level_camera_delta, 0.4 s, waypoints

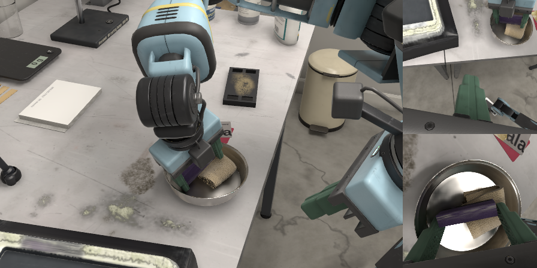R 1 523 557, 21 92 34, 72 -38 58, 73. L 129 360 323, -45 82 34, 60 0 80, 0. Camera 567, 0 63 78, 100 -1 0

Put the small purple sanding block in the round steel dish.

R490474493499500499512 L500500500
